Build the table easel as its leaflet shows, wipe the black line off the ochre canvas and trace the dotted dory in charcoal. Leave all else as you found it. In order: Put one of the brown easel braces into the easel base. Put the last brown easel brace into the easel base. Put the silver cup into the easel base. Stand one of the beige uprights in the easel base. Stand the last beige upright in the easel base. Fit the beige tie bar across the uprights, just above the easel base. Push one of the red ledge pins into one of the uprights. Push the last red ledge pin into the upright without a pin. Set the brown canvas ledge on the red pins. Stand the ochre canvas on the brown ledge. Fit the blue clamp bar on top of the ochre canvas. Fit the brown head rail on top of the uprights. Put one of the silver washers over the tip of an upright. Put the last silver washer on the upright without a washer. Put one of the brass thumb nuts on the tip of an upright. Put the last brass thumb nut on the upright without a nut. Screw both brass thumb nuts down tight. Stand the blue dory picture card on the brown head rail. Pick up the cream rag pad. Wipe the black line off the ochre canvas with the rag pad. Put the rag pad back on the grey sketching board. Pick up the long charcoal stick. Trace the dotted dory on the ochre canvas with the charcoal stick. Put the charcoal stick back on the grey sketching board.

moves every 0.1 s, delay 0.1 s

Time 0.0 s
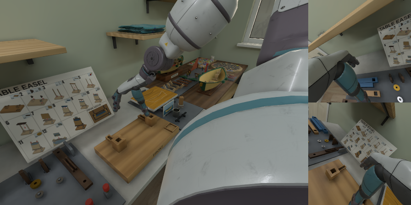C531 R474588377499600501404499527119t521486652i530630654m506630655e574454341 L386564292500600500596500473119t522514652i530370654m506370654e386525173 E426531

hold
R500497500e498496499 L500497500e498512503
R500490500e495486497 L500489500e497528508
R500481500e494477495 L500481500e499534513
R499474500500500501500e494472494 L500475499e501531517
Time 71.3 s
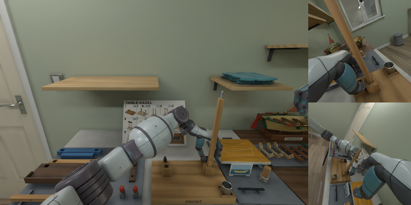C520 R628546351483598512419479556054t521521653i534595655m509596655e671550235 L568620389521596483402521495035t522470653i530414655m505414654e453591321 E500520

L501500500
L501499500t499499500
L499493501
L495484501
L493474501
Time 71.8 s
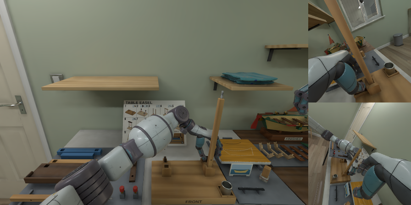C520 R628546351483598512419479556054t521521653i534595655m509596655e671550235 L567617389521596483402521495035t521469653i530414655m505414654e452590322 E500520

L489471501500498500500
L476478502499492501500t501500500e470494502
L461489504498488501500e454502498
L450497505499489501500e449507494
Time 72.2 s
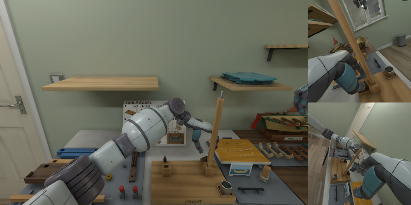C520 R628547351483598512420479556054t521521653i534595655m509596655e670550235 L557608390521597485403519485035t521469653i530414655m505414654e441587323 E500520

L450500504501493500500e454509492
L457502502503502500500e466507492
L465504499505510499500e477505494
L467506498506514499500
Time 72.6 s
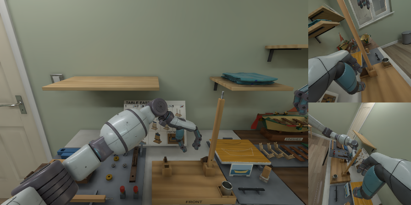C520 R628546351483598512419479556054t521521653i534595655m509596655e671550235 L540609391522597489403520486035t522469653i530414655m505414654e426591320 E500520

L464506498506514499500
L460505498505509500500
L457504498504504500500
L463502499502499501500
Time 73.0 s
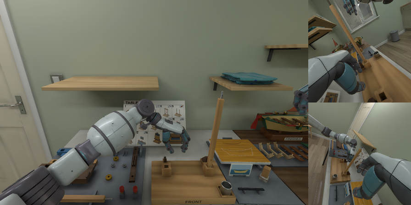C520 R628547351483598512420479556054t521521653i534595655m509596655e671550235 L523611390522597495402522501035t522469653i530414655m505414654e416594316 E500520

L473501499500497501500e477500492
L486500500e487498496
L495501500
hold
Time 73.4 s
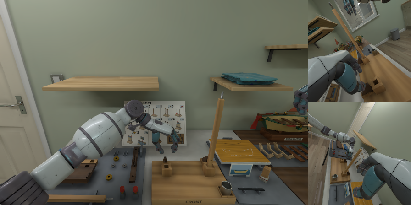C520 R628547351483598512419479556054t521521653i534595655m509596655e671550235 L516611390521598495402521498035t522469653i530414655m505414654e409594314 E500520

hold
hold
hold
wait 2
L499510497
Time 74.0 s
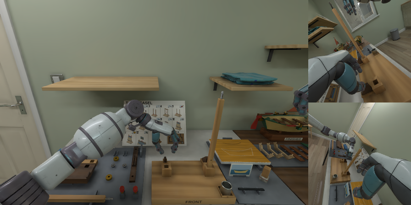C520 R628547351483598512419479556054t521521653i534595655m509596655e671550235 L516612390521598495402521498035t522469653i530414655m505414654e409594314 E500520

L497519494
L497522493
L499515495501500500500
L502510497
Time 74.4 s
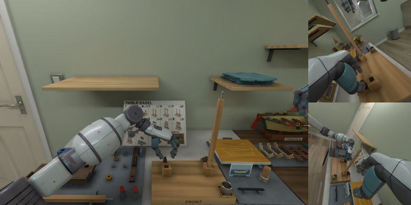C520 R628547351483598512419479556054t521521653i534595655m509596655e671550235 L515619388521598496402521498035t522469653i530414655m505414654e408598311 E500520

L504506499
L505502500
L505501500
L503501500
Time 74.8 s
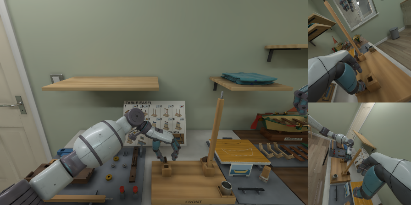C520 R628547351483598512419479556054t521521653i534595655m509596655e671550235 L517620387521598496402521498035t522469653i530414655m505414654e409599311 E500520

hold
hold
hold
L497490502499500499500t499500500
L493481502
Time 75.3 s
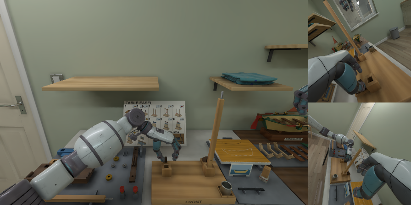C520 R628547351483598512419479556054t521521653i534595655m509596655e671550235 L517619387521598495402521498035t522469653i530414655m505414654e409599311 E500520

L485477500499497500500e486489500
L478482494499492500500t500498500i500502500m501502500e473493492
L467490489499487500500t500499500m501501500e459500481
L461499484500483500500t501491498i500506499m500503499e451506472
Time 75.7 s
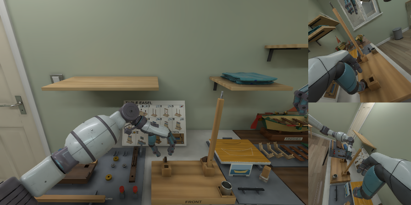C520 R628547351483598512420479556054t521521653i534595655m509596655e671550235 L508612386522598497403521488032t521468653i530416655m506415654e399596308 E500520

L457506482500481500500t500498500i500501500m500501500e448508467
L457506483500481500500t500497500i500502500e450506465
L458506483499481500500t501488497i500508498m500504499e453503464
L458505484500481500500t500501500i500501500m500501500e456500463
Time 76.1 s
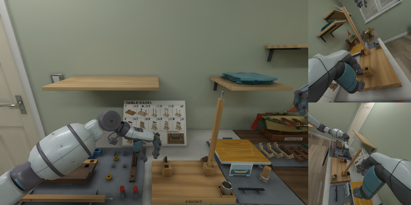C520 R628546351483598512420479556054t521521653i534595655m509596655e671550235 L491614379521598502410521462024t521463653i530420654m506417654e378598294 E500520

L458504484500481500500t500498500i500502500m500501500e458497462
L458504484500482500500t499507502i500496501m500500501e460495462
L458505484501482500500
L458505485501481501500
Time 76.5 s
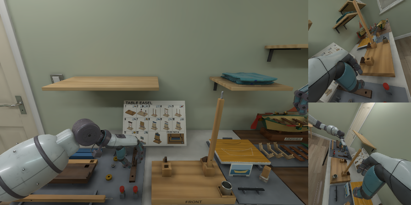C520 R628547351483598512420479556054t521521653i534595655m509596655e671550235 L473616372520598509424521439024t521464653i530420654m506418655e362596278 E500520

L459504486501481501500
L459504486502481501500
L458505485502481501500
L457504485501481501500
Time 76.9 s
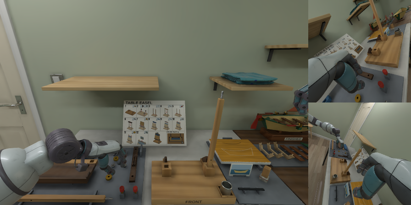C520 R628547351483598512420479556054t521521653i534595655m509596655e671550235 L456618367516597516443522421026t521465653i530419654m506419655e349593262 E500520

L456505485501481502500
L454506485500482502500e477481464
L451508484500482502500
L449508484499482502500
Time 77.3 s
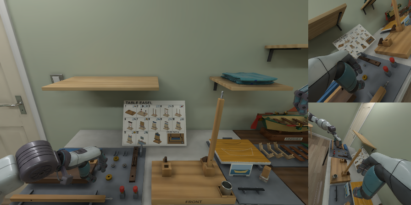C520 R628547351483598512420479556054t521521653i534595655m509596655e671550235 L437620361509598520466522409026t521465653i530419654m506419655e340586246 E500520

L449510483498483501500
L449510484498484501500
L450512484498485501500
L452511485497487501500
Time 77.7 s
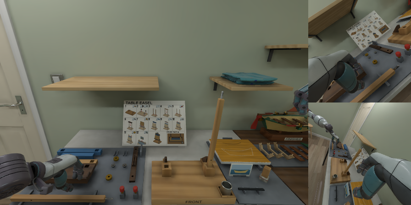C520 R628547351483598512420479556054t521521653i534595655m509596655e671550235 L415625354504598519488520403026t521465653i530419654m506419655e333574231 E500520

L460509487497490501500
L471506491498492501500
L485503495
hold
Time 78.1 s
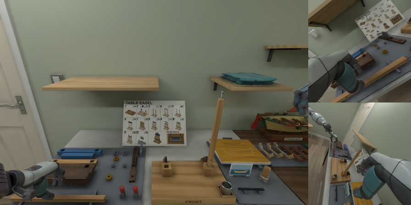C520 R628547351483598512420479556054t521521653i534595655m509596655e671550235 L403627350501599517499517401026t521465653i530419654m506419655e330565224 E500520

L499500500
L500501500
hold
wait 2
L502509500499499500500
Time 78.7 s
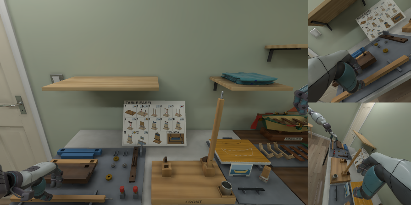C520 R628547351483598512419479556054t521521653i534595655m509596655e671550235 L402628349501599517499517401026t521465653i530419654m506419655e330565224 E500520

L503518501
L503522501
L502518502
L501516502e501505503
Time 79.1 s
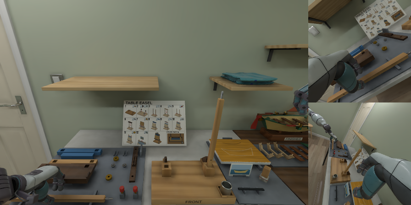C520 R628547351483598512419479556054t521521653i534595655m509596655e671550235 L403634350501599516500516401026t521465653i530419654m506419655e331570225 E500520

L500515502e501504503
L499509501e501504501
L500504500e501504500
Le500501500
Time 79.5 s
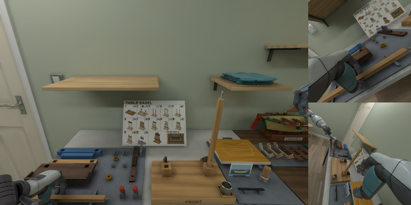C520 R628547351483598512419479556054t521521653i534595655m509596655e671550235 L403639350501599516500516401026t521465653i530419654m506419655e331571226 E500520

Lt500497500i500501500m500502500
Lt500494500i500504500m500505500
Lm500505500
Lt500494500i500504500m500505500
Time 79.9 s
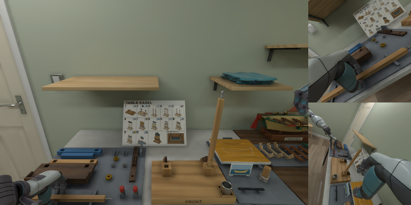C520 R628546351483598512419479556054t521521653i534595655m509596655e671550235 L403639350501599516500516401020t521461653i530421654m506422655e331571226 E500520

Lt500495500i500504500m500505500
Lt500500499i500504500m500500499
Lt501493498i500503499m500503499
Lt502479493i499511496m500507497
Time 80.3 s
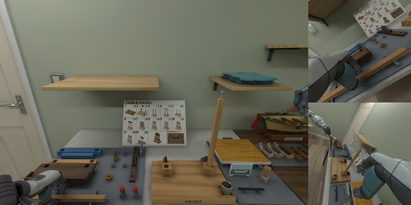C520 R628546351483598512419479556054t521521653i534595655m509596655e671550235 L404639350501599516500516401016t521460654i530424655m506424655e331571226 E500520

Lt504467487i499518493m501511496
Lt504465486i499520492m501512495
Lt504466486i500521492
Lm500512495
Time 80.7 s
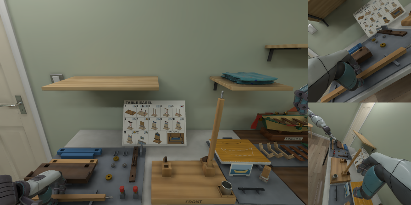C520 R628546351483598512419479556054t521521653i534595655m509596655e671550235 L404639350501599516500516401012t521457653i529425654m506425654e331571226 E500520

hold
hold
L500488500
L501477500
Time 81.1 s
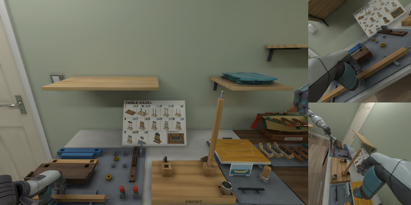C520 R628546351483598512419479556054t521521653i534595655m509596655e671550235 L404639350501599516500516401012t521457653i531425654m506425654e331571226 E500520

L502469501501499500500
L505470501502498498500
L512470503504496496500
L520473504506494494500
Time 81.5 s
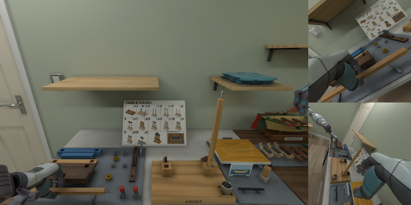C520 R628546351483598512419479556054t521521653i534595655m509596655e671550235 L405626351502598518502518402012t521457653i531425654m506425654e331568226 E500520

L529478506509491491500
L534481507511489489500
L537484507511488489500e511533518
L537484507512488489500
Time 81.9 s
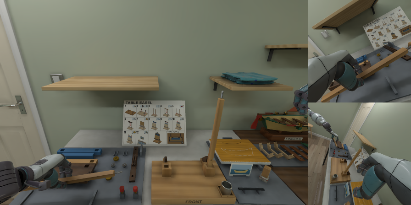C520 R628546351483598512419479556054t521521653i534595655m509596655e671550235 L417617354511594531518529406012t521457653i531425654m506425654e333578231 E500520

L538484508512489489500
L538486507512489489500
L537484507512488489500
L538485507512488489500e534553528
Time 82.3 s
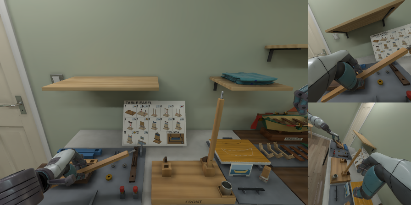C520 R628547351483598512419479556054t521521653i534595655m509596655e671550235 L433610358519585549539539417012t521457653i531425654m506425654e343598241 E500520

L539485507512489489500
L539486507512489489500
L539486507511488489500e551551531
L539486508511488489500e555546532
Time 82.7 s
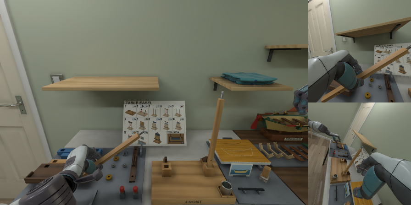C520 R628547351483598512419479556054t521521653i534595655m509596655e671550235 L448603361523572566558544432012t521457653i531425654m506425654e361619253 E500520

L539485509512488489500e557542530
L539487508512489489500e560538528
L540486508512488489500e562533527
L540486508512488489500e564528526
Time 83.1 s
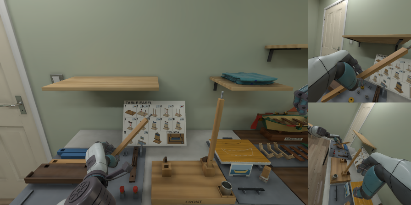C520 R628547351483598512419479556054t521521653i534595655m509596655e671550235 L464596365521556580575543450012t521457653i531425654m506425654e385634265 E500520

L540485508512488489500e564522525
L540486508512489489500e563518523
L540485508512489489500e563513522
L540486508512488489500e571516514
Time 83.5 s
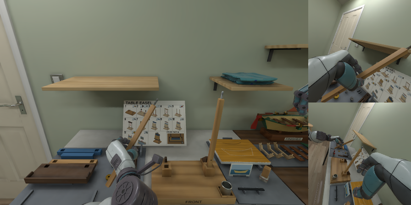C520 R628547351483598512419479556054t521521653i534595655m509596655e671550235 L480589369514539591589536471012t521457653i531425654m506425654e411642275 E500520

L540485509512488489500e577517507
L540485509511489489500e573510508
L540485509511489489500e565499513
L540485509512488489500e560491516
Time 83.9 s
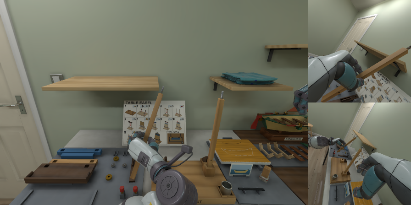C520 R628547351483598512419479556054t521521653i534595655m509596655e671550235 L496582373503522597597524491012t521457653i531425654m506425654e441646279 E500520

L540485509512488488500e555484519
L540486509512489489500e544475527
L536491508510490490500e533472529
L529499507508492492500e524475524
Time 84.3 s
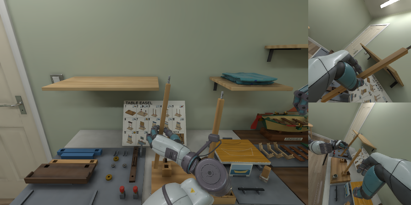C520 R628547351483598512419479556054t521521653i534595655m509596655e671550235 L511576377489505599599508511012t521457653i531425654m506425654e460637290 E500520

L518509505505496494500e510485515
L507516502502498497500e499495505
L500514500
hold
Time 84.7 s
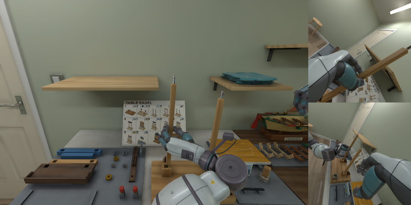C520 R628547351483598512419479556054t521521653i534595655m509596655e671550235 L517580379482500598598500518012t521457653i531425654m506425654e462633293 E500520

hold
hold
hold
hold
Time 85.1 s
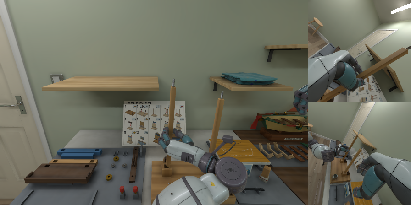C520 R628547351483598512419479556054t521521653i534595655m509596655e671550235 L518581379483500598598500517012t521457653i531425654m506425654e462634293 E500520

hold
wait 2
L499496500500505500500e488498505
L498492500500509500500e481500503
L496493500500514500500e480513490
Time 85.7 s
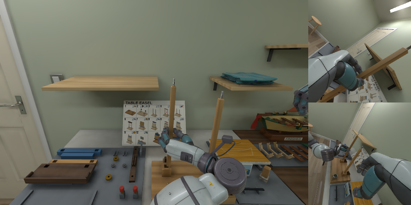C520 R628547351483598512420479556054t521521653i534595655m509596655e671550235 L517579379489500599599500511012t521457653i531425654m506425654e458633294 E500520

L495497500500518500500e483525475
L495501499500520500500e475524476
L495500500501520500500e465514485
L495500501500520500500e459507491
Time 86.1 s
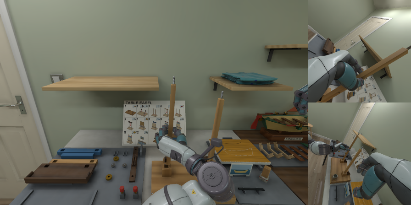C520 R628547351483598512420479556054t521521653i534595655m509596655e671550235 L517578379515501599599500485012t521457653i531425654m506425654e449641286 E500520

L494500502500520500500e457504492
L495500502500520500500e456502493
L496501501500520500500e454500493
L496500501500520500500e453497494
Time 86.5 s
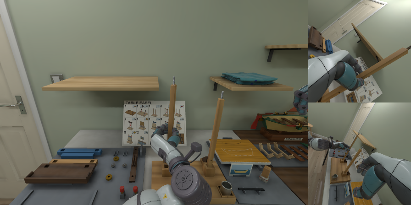C520 R628547351483598512419479556054t521521653i534595655m509596655e671550235 L517578379542501591591500458012t521457653i531425654m506425654e432642283 E500520

L495500502500521500500e452494494
L495500503500521500500e451490495
L495500503500520499500e451486496
L495499503500520499500
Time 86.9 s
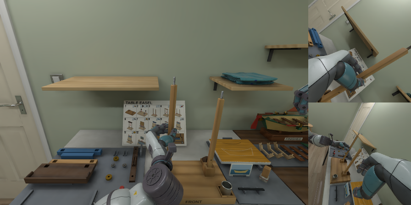C520 R628547351483598512420479556054t521521653i534595655m509596655e671550235 L516578379566500575575500434012t521457653i531425654m506425654e413639281 E500520

L495500504500521500500
L496500504500521500500e452476499
L496500504500520500500e453472501
L496500504500520500500
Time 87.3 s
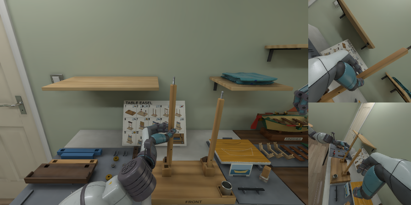C520 R628547351483598512419479556054t521521653i534595655m509596655e671550235 L516578380585500553553500415012t521457653i531425654m506425654e395630280 E500520

L496500505500521501500
L496500505500521501500
L496501505499520500500
L496504504499516500500
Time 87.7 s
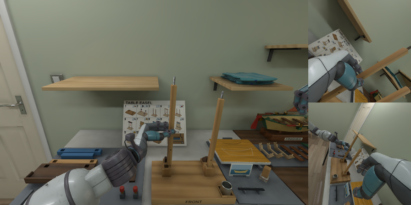C520 R628547351483598512419479556054t521521653i534595655m509596655e671550235 L516578380596500527527500404012t521457653i531425654m506425654e380616282 E500520

L497507503500511500500
hold
L499502501500502500500
hold
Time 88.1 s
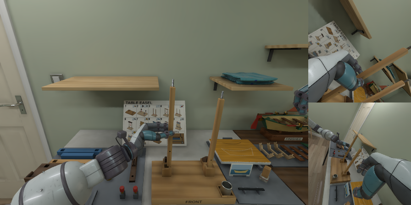C520 R628547351483598512419479556054t521521653i534595655m509596655e671550235 L515580380599500517517500401012t521457653i531425654m506425654e375610283 E500520

hold
hold
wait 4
L495498499500502500500
L490497498499504500500
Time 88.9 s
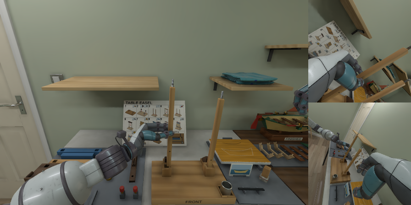C520 R628547351483598512419479556054t521521653i534595655m509596655e671550235 L515580380599500517517500401012t521457653i531425654m506425654e374609283 E500520

L491501499
L496506499500502500500
L500511499e499501498
L501510500
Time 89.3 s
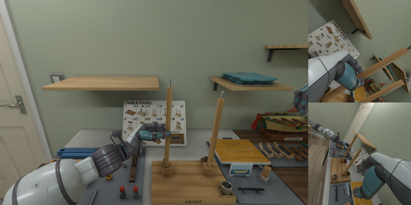C520 R628547351483598512419479556054t521521653i534595655m509596655e671550235 L512581380599500513513499401012t521457653i531425654m506425654e371606282 E500520

L501514500
L500518500
L500520501
L500520502
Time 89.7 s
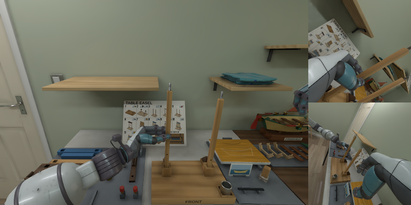C520 R628546351483598512419479556054t521521653i534595655m509596655e671550236 L512585380599500513513500401012t522457653i531425654m506425654e372609281 E500520

L500518502
L500514501
L500513501
L500513501
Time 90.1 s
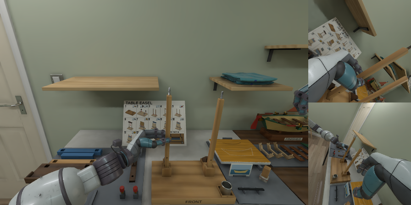C520 R628547351483598512419479556054t521521653i534595655m509596655e671550236 L513589380599500513513500401012t523457653i531425654m506425654e373612279 E500520

L500513501
L501513501
L501513501
L500513501
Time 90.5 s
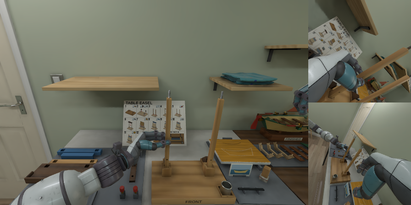C520 R628546351483598512419479556054t521521653i534595655m509596655e671550236 L513592380599499513513500401012t523457653i531425654m506425654e374614278 E500520

hold
Lt502467486i498521491
hold
hold
L500504500
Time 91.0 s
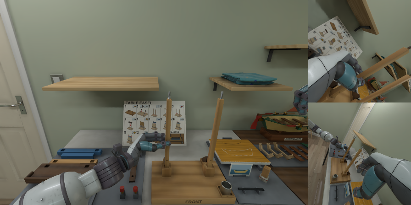C520 R628546351483598512419479556054t521521653i534595655m509596655e671550236 L513593380599499513513500401012t524457653i531425654m506425655e374614278 E500520

L500501500500500500500t501474490i498515494m501509496
L500500500t501491498i499505499m500503499
Lt501500500i501500500m500499500
Lt501501500i501500500
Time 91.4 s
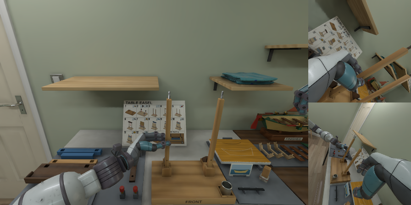C520 R628547351483598512419479556054t521521653i534595655m509596655e671550235 L512592379599499513513500401014t523458654i530424655m506424655e374614277 E500520

Li501500500
Lt500501500i500499500m500499500
Lt500502500i500497500m500497500
Lt499508499i499493499m500493499
Lt499511499i499490499m500492499
